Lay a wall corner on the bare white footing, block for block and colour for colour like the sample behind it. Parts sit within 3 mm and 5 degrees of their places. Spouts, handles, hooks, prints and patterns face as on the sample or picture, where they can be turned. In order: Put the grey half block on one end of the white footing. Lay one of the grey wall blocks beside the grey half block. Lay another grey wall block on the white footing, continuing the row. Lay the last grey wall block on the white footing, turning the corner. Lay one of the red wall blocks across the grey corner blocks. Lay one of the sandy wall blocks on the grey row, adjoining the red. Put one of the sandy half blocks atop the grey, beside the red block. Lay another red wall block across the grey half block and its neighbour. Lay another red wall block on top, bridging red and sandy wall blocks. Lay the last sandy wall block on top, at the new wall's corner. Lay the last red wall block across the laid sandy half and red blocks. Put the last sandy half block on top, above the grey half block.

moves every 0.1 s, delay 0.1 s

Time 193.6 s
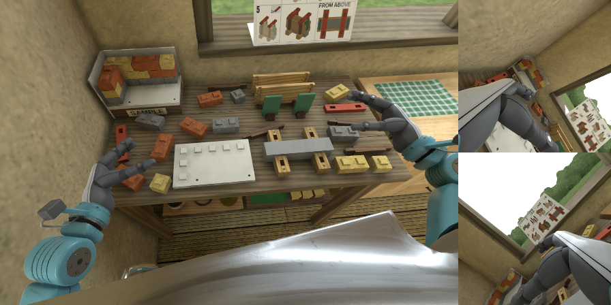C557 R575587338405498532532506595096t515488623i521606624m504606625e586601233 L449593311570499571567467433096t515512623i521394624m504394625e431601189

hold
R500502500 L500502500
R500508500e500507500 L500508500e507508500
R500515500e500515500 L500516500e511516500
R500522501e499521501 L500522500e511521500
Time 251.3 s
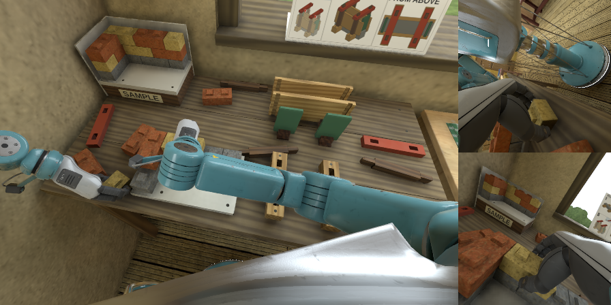C557 R468614331477594525518479596047t516514625i521577625m504576625e545595286 L422626306525589538416500555050t515488624i521423625m504423625e376567237

Lt503464491i499519495m500509497
R500502500t500520497i499488498m500494499 Lt504463490i499522495m500511497
Rt500501500i500499500m500499500 Lt503463489i499525494m500514497
R500501500t500499500i500501500m500501500
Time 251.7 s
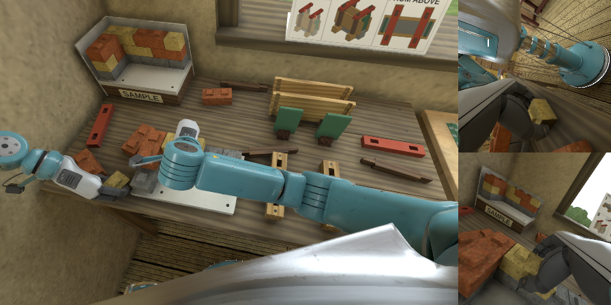C557 R468614331477594525518479596049t516514625i521578625m504577625e545595286 L422627306525589538416500555046t515484624i521423625m504422625e376567237

Rt500499500i500501500m500501500
R499500500t500499500i500502500m500502500
R499498500t500498500i500502500m500503500
R500494500t500492500i500509500m500509500 L500499500
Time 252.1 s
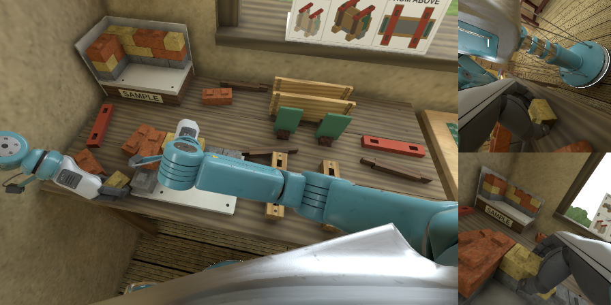C557 R468614331477594525518478596054t516511625i521580625m504579625e545595286 L422626306525589538416500555046t515484624i521423625m504422625e376567237

R500488500t499493500 L500496500
R500477501t499496500i500505500m500505500e495493509 L500491500
R501463502t499501500i500499500e492488514 L500486500
R504457511499499501500i500498500 L502477500500499500500
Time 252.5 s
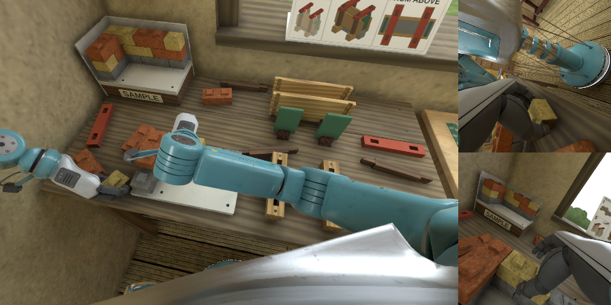C557 R468604331477594525518478596066t516506625i521587625m504586625e543592290 L422623306525589538416500555046t515484624i521423625m504422625e376566237

R508461525498497503500i500499500 L505464500500498500500
R513473538497495505500 L512456499500494500500
R517487546496495506500 L521456498500489500500
R518499549496495507500e526492514 L528465498500485500500e493486494
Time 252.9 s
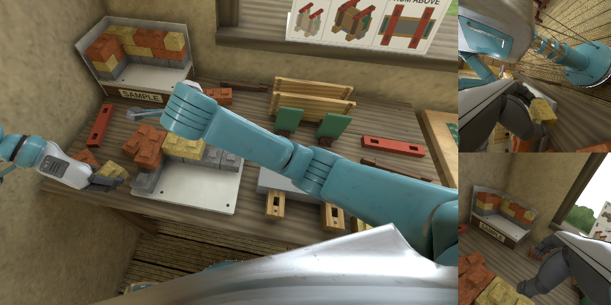C557 R473592345470593520513484598064t515507625i521586625m504586625e547587297 L427607305521589540412500547046t515484624i521423625m504423625e373561235

R518506550496494507500 L533480497500483499500
R518512550496494507500e526490512 L532496497500483499500
R517516550496495507500e522489511 L529508497500485499500
R517519549496495507500 L520513499501489499500
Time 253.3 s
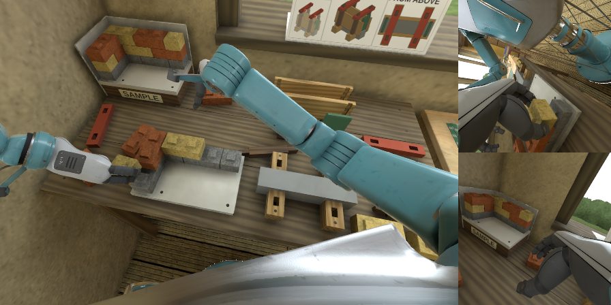C557 R480596366460591511506491599064t515507625i521586625m504586625e557583302 L439604305511589544403500524046t515484624i521423625m504423625e372560234

R517521548497495506500 L510513499
R517524546497496506500 L503509499500498499500
R515527544496496506500 L501504499
R513529539496496505500 L500501500500500500500
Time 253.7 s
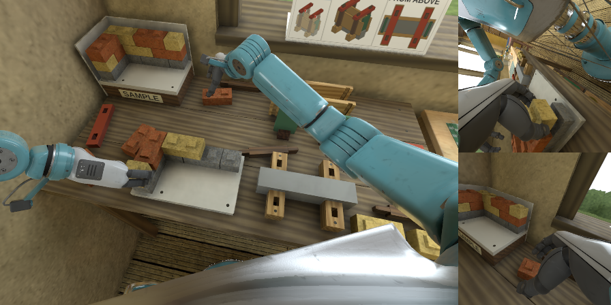C557 R486606385451587502500497600064t515507625i521586625m504586625e558578306 L442608304509589545402501519046t515484624i521423625m504423625e373562233

R511528531498497503500
R507524521499499502500e491488508
R503518510
R501511503500500500500
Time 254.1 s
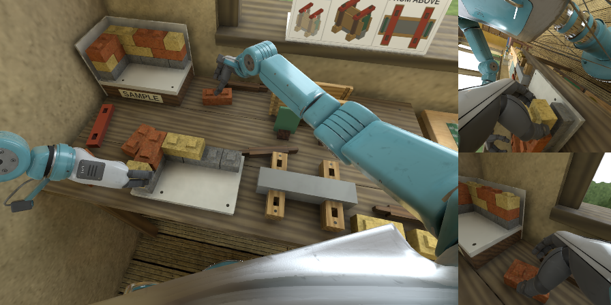C557 R489615395448585499497500600064t515507625i521586625m504586625e554573309 L442608304509589545402500519046t515484624i521423625m504423625e373562233

R500506500
hold
hold
hold
R500506499 L501503502
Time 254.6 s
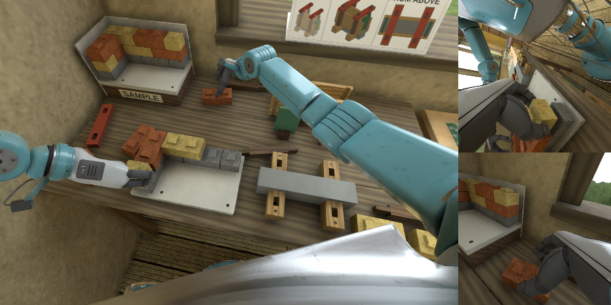C557 R489616395448585498497500600064t515507625i521586625m504586625e554573309 L442608304509589545402500519046t515484624i521423625m504423625e373562233

R500513499 L501507505500501501500
R500519500 L501508504
R500519500t500502500i500497500m500497500 L500506503
R500515499t500504500i500495500m500495500 L500506501
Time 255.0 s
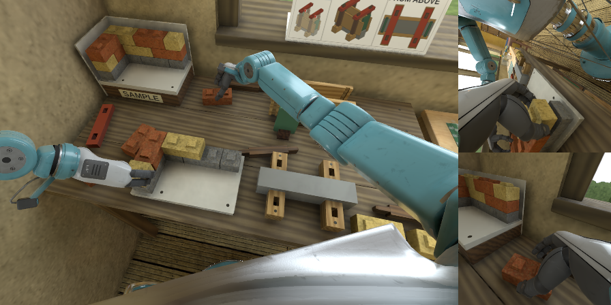C557 R489622395448586498497500600064t515507625i521586625m504586625e552574308 L442611306509589545402499520046t515484624i521423625m504423625e374564235

R500511500m500495500 L500506500
R500507500t500503500i500495500m500495500 L501506500
R500503500t500504500i500495500m500495500 L500504500
R500501500i500495500m500495500 L500502499
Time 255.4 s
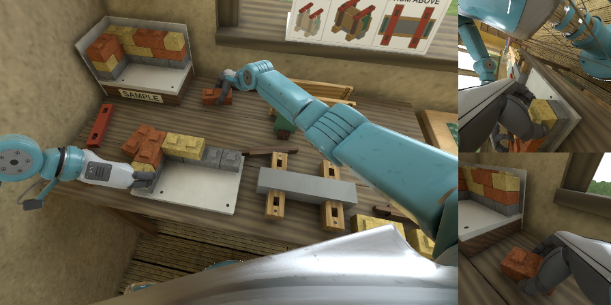C557 R489626395448585498497500600055t516511625i521580625m504581626e550574308 L442613306509589545402500520046t515484624i521423625m504423625e374565235

Rt500504500i500495500m500495500 L500502499
Rt499500500i500499500m500499500
Rt500514498i500492499m500496499
Rt502528494i500484496m500492497
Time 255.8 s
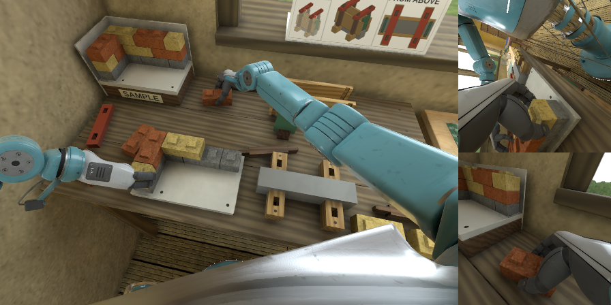C557 R489627395448586498497500600048t515513625i521577625m504577626e550574308 L442613306509589545402500520046t515484624i521423625m504423625e374565235

Rt503538490i499477494m501488496 Lt501481497i500513498m501507499
Rt503535490 L500501500t501500500i500501500m500501500
Rt503537489i499475493m501485496 Lt500501500i500499500m500499500
L500500500t500501500i500498500m500498500
L500499500t500501500i500498500m500497500
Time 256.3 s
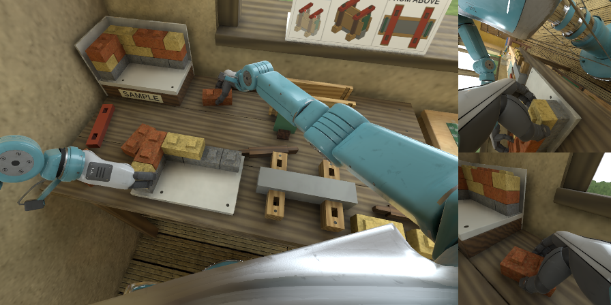C557 R489627395448586498497500600046t515515624i521576625m504577625e550574308 L442613306509589545402500520050t515487624i521422625m504422626e374565235

L500498500t500501500i500497500m500497500
R500499500 L500494500t500508500i500492500m500492500
R500496499 L500487500t500507500m500494500
R501492497 L500480502499496500500t500505500i500496500
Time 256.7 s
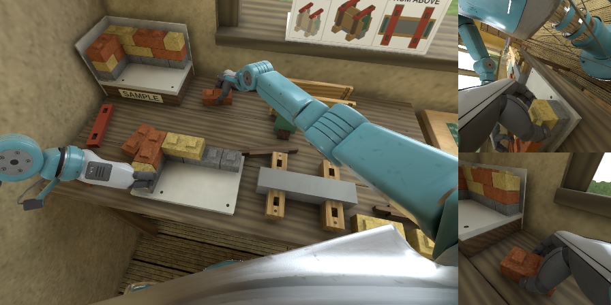C557 R489627395448586498497500600046t515515624i521576625m504577625e551574308 L442612306509589545402499520060t515491625i521416625m504416626e374564235

R500487496 L499476505497489501500t500501500
R501482489500501500500 L499478507495484502500t500499500
R502473480500502500500 L499483509494482501500
R504468470500503500500 L499489509494482500500
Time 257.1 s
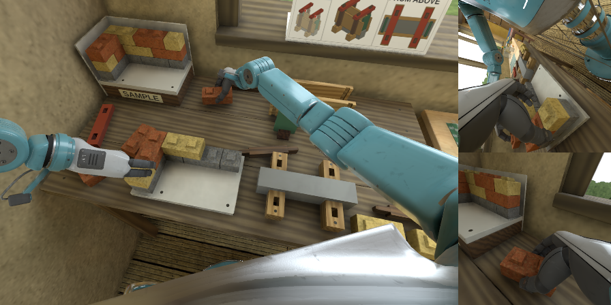C557 R490621391449586499498500600046t515515624i521576625m504577625e558578306 L442603308500591541400498504064t515493624i521414625m504414626e374561238

R505467462500504501500 L498492509494481500500
R505469457499504501500e528513485 L498493509494481500500
R505471455499504500500e524510486 L498495509494481500500
R504474454500504500500e519510486 L498496510494481499500
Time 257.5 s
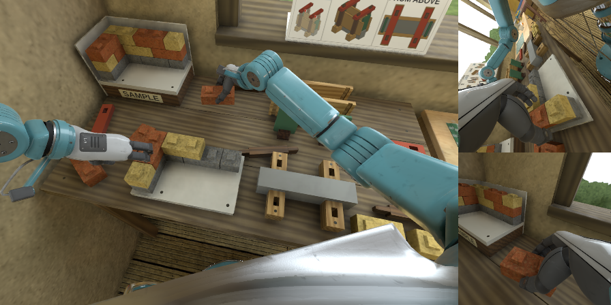C557 R492608375448585502504500600046t515515624i521576625m504577625e569584299 L440599312490595531403497477064t515493624i521414625m504414626e375561242

R504477453500504500500e515511486 L498497509494481498500
R505479452499504500500e512510486 L498497509494482498500
R505481451499505500500e509509486 L498497510494482498500
R505485449499505500500e507510486 L497498510494481498500
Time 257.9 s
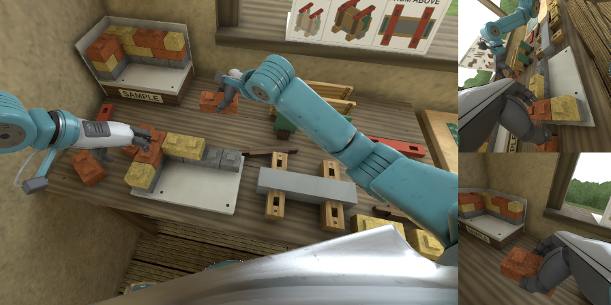C557 R494599355448585506511500599046t515515624i521576625m504577625e574589293 L439598316486597519413496452064t515493624i521414625m504414626e377562246

R505490448499505500500t505537489m500486496e505511485 L497499509494481497500
R505498449499505500500e504513482 L497499509495481497500
R505507451499504500500 L497499509496482496500
R504518461499503500500 L496500509496482496500
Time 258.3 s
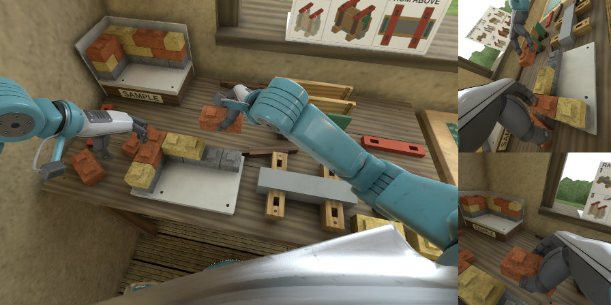C557 R496596334449585510519500598046t516515624i521576625m504576625e577594285 L438598319486599507429495430064t515493624i521414625m504414626e379563249

R502527476500502500500 L496500509495481496500
R500527489 L497500510496481496500
R500520496 L497501510496482495500
R501510500 L496501509497482495500
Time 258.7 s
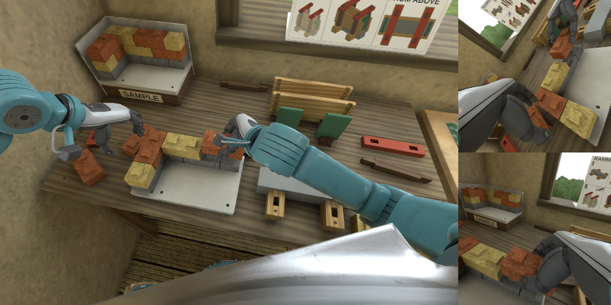C557 R497606325449585511521500598046t516515624i521576625m504576625e580598277 L437598323492600497450494413064t515493624i521414625m504414626e381565252

R500504500 L495501508497481495500
R500500500 L497502508497481494500
L496503508498481494500
L496503508498482495500e502502502
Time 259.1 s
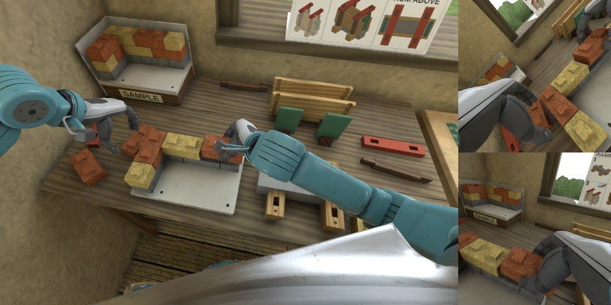C557 R497608325449585511521500598046t516515624i521576625m504576625e580598276 L436599326502600492475492403064t515493624i521414625m504414626e383567253

L496502508498482495500
L496502509499481494500
L496503508500481494500
L496503507500482494500
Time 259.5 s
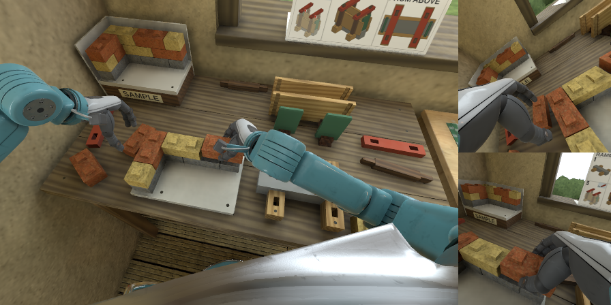C557 R497608325449585511521500598046t516515624i521576625m504576625e580598276 L434600330513599491502491400064t515493624i521414625m504414626e385569254

L496504507500482494500
L496504508501481494500
L496504508501481494500
Rt502537489 L496505507501482494500
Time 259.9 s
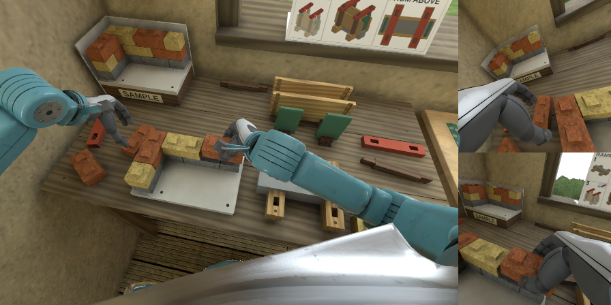C557 R497608325449585511521500598046t516515624i521576625m504576625e580598276 L433601334524597497528490405064t515493624i521414625m504414626e387572254

L497505506502482494500
L497505507502481494500
L497506506502481495500
L497506507503481495500
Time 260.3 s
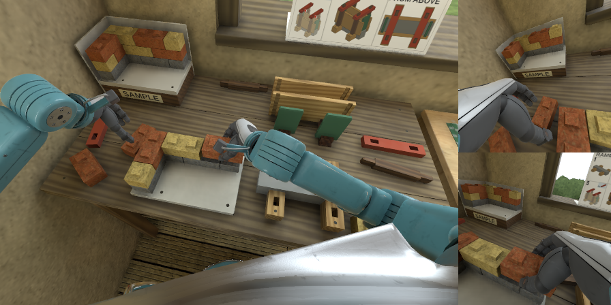C557 R497608325449585511521500598046t515515624i521576625m504577625e580598276 L432603337532595507552488415064t515493624i521414625m504414626e390576254

L497507507504482495500
L497508506504482495500
L497509506504481495500e509509500
L497510507504481496500
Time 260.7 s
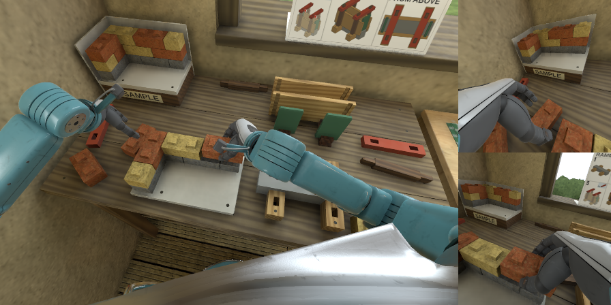C557 R497608325449585511521500598046t515515624i521576625m504577625e580598276 L431606340535591521572488432064t515493624i521414625m504414625e394580253

L497512506504482496500
L498514505504483496500
L498516505504485497500
L499516504503489499500
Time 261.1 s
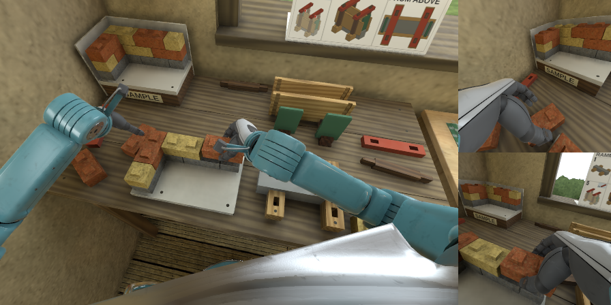C557 R497608325449585511521500598046t515515624i521576625m504577625e580598276 L429611343534587535587486452064t515493624i521414625m504414625e399585253

L500515501
L500510500501498500500
L500505500
hold
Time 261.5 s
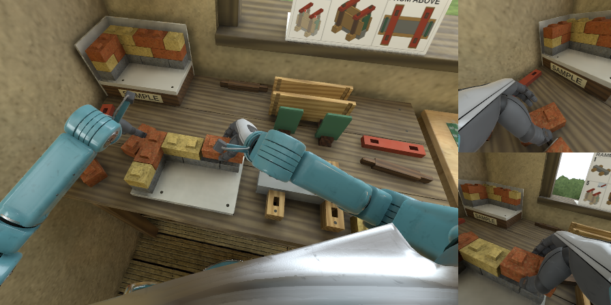C557 R497608325449585511521500598046t515515624i521576625m504577625e580598276 L429617344531586540590487459064t515493624i521414625m504414625e401587252

hold
hold
R497503500 L498506498
R495507501 L497512498
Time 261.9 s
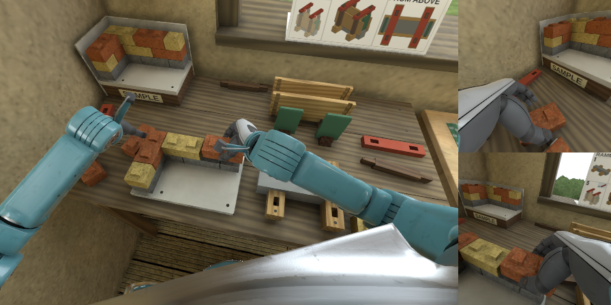C557 R496609325449585511521500598046t515515624i521576625m504577625e580598276 L429618344531586540590487458064t515493624i521414625m504414625e401587252

R496507501e498500501 L498518498
R498505500e500499501 L499519499t500498500i500503500m500503500
R500505500 L500516499t500495500i500505500m500505500
R500506500 L500511500
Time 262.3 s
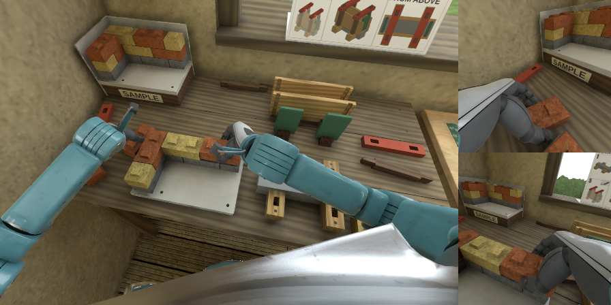C557 R495612326449585511521500598046t515515624i521576625m504577625e580598276 L428625344531586539590487458060t515491624i521416625m504416626e402589250

R500505500t504537489 L500506500t500496500i500505500m500505500
R500504500 L500503500t500496500i500505500m500505500
Lt500496500i500505500m500505500
Lt500501500i500505500m500505500
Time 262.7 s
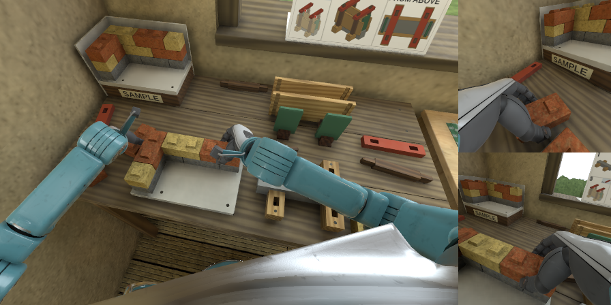C557 R495613326449585511521500598046t515515624i521576625m504576625e580598275 L428627344531586540590487458051t515488625i521422625m504421626e402590249

Lt500499500i500501500m500501500
Lt501485499i500508499m500504499
Lt502470494i500515497m500508498
R500501500t502519497i500487498m500493499 Lt503461489i500522494m501512496
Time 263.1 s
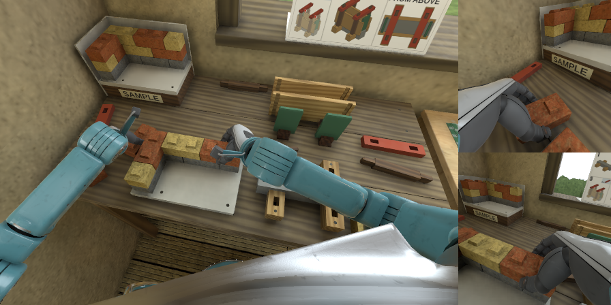C557 R495613326449585511521500598046t516515624i521576625m504576625e580598275 L428627344531586540590487458048t515486625i521424625m504422626e402590249

Rt499500500i500500501m500499500 Lt503464490
R500500500t500499500i500501500m500501500 L500496500t503463489i499525493m501516495
Rt500499500i500502500m500502500 L500489500m500516496e495495504
R500499500t500499500m500502500 L500475501500501500500
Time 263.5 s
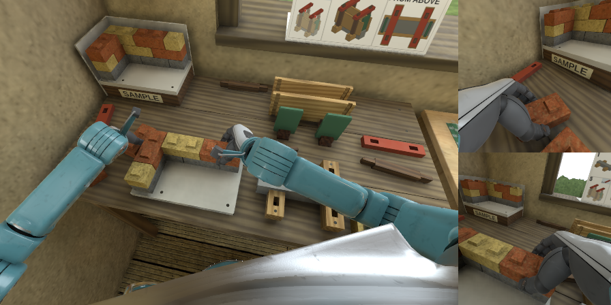C557 R495613326449585511521500598051t516512625i521578625m504578625e580598275 L429625343531587539590487459047t515485624i521424625m504422625e402589250

R500497499t500498500i500503500m500503500 L501459500
R500493500t499493499i500508500m500508500 L504448498500504500500
R500488500i500509500 L510445497500508499500
R500479502t500496500i500505500m500505500 L516450496500513499500e492483513
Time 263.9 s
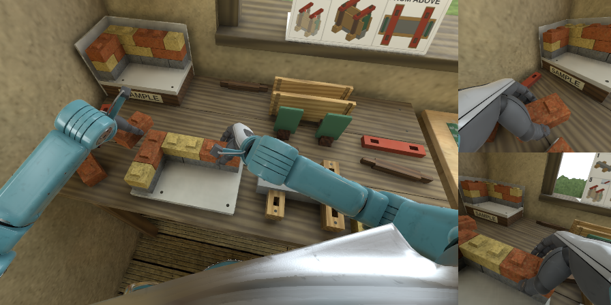C557 R495611326449585511521500598062t515507624i521585625m504585625e579598276 L431606343534586537587486453047t515485624i521424625m504422625e399584254

R502467505t500500501 L521459495500517500500e492484512
R506462513501501499500 L524468494500519500500e494487509
R511466524503501498500t500501500 L525477493500519500500
R515477534504500498500t500501500 L525483494500519500500
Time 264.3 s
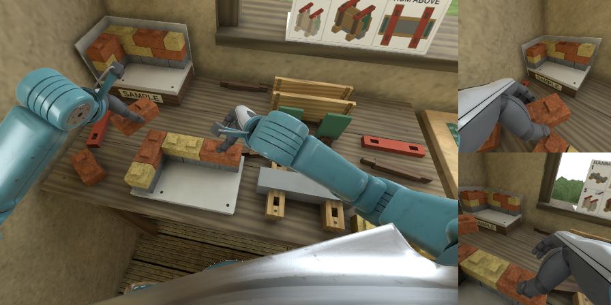C557 R497597331450586513522498598064t515507625i521586625m504586625e577595284 L441592340542586527572486432047t515485624i521424625m504422625e397579258

R518492540504500498500 L525488494500519500500
R519504543504501497500e517488509 L525491494500520499500
R519512542505501497500e517490505 L524493494500520499500
R517515538505501498500 L524496494500519500500
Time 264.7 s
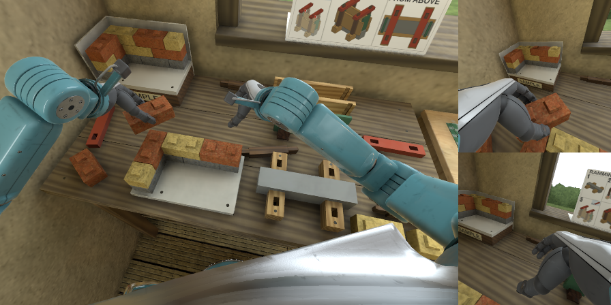C557 R505597349454587518522491597064t515507625i521586625m504586625e583590288 L451589337548586514550486415047t515485624i521424625m504422625e397577260

R515516531504500498500 L525498494500519500500
R511513523503500499500 L525500494500519499500
R507509515 L525501494500519499500
R504505508501501500500 L525503494500519500500
